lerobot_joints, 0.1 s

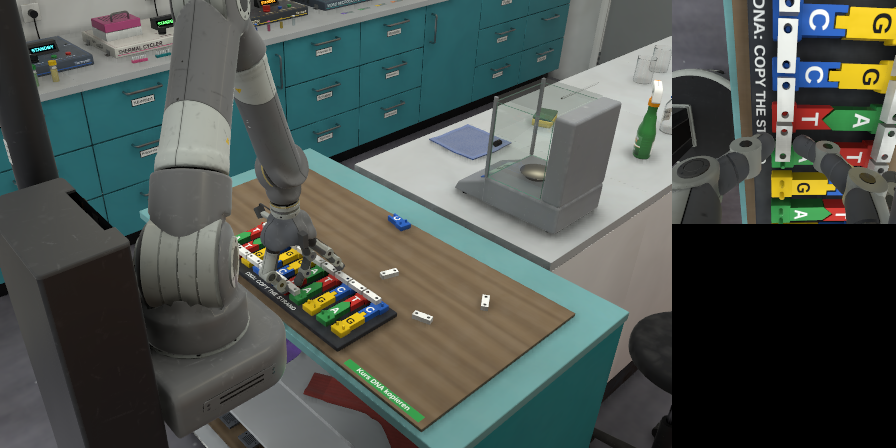R joints -49 41 -12 120 15 23 15, 421 281 63, 3 0 -100, 100 0 3, 18, tips 0 -22 176, 30 117 164, 0 19 179, -30 112 167. Torso joints 880. Base. Camera -263 -697 945, 54 65 -53, 77 -64 0
{"j1.pos": -49.5, "j2.pos": 41.0, "j3.pos": -12.3, "j4.pos": 119.8, "j5.pos": 14.7, "j6.pos": 22.8, "j7.pos": 15.2, "grip.pos": 12, "thumb_x.pos": 0.0, "thumb_y.pos": -21.6, "thumb_z.pos": 176.4, "index_x.pos": 30.3, "index_y.pos": 117.0, "index_z.pos": 163.7, "middle_x.pos": 0.0, "middle_y.pos": 19.3, "middle_z.pos": 178.8, "ring_x.pos": -30.3, "ring_y.pos": 112.1, "ring_z.pos": 166.9, "t1.pos": 879.8, "forward.pos": 0.0, "left.pos": 0.0, "turn_left.pos": 0.0}

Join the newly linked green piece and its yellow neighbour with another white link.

{"j1.pos": -49.5, "j2.pos": 40.9, "j3.pos": -12.3, "j4.pos": 119.9, "j5.pos": 14.7, "j6.pos": 22.9, "j7.pos": 15.2, "grip.pos": 13, "thumb_x.pos": 0.0, "thumb_y.pos": -22.6, "thumb_z.pos": 175.4, "index_x.pos": 30.3, "index_y.pos": 123.1, "index_z.pos": 158.5, "middle_x.pos": 0.0, "middle_y.pos": 20.2, "middle_z.pos": 177.7, "ring_x.pos": -30.3, "ring_y.pos": 121.9, "ring_z.pos": 158.7, "t1.pos": 879.8, "forward.pos": 0.1, "left.pos": 0.0, "turn_left.pos": 0.0}
